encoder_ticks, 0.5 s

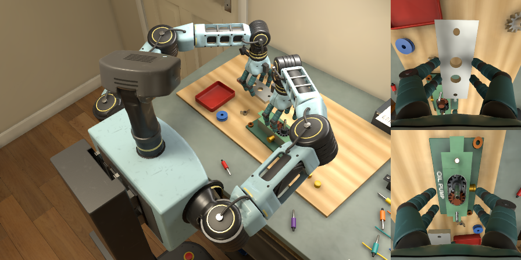R joints 107 7 -108 68 -69 82 62, 527 -1 104, 0 -1 -100, -100 9 0, 69, tips 19 -43 131, 19 43 131, -19 43 131, -19 -43 131. L joints 104 26 -108 65 -73 85 32, 586 169 106, 0 -1 -100, 100 -9 0, 52, tips 19 34 131, 19 -34 131, -19 -34 131, -19 34 131. Torso joints 660. Base. Camera -168 -531 1033, 37 56 -75, 77 -63 -9
3261,2123,820,2819,1267,2984,2753,69,19,-43,131,19,43,131,-19,43,131,-19,-43,131,3236,2339,825,2791,1212,3017,2412,52,19,34,131,19,-34,131,-19,-34,131,-19,34,131,660,0,0,2048

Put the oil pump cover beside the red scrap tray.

3249,2127,813,2829,1257,2966,2759,70,19,-43,131,19,43,131,-19,43,132,-19,-43,131,3156,2362,803,2744,1178,2945,2346,37,19,18,128,19,-9,125,-19,-9,125,-19,9,125,660,0,0,2048
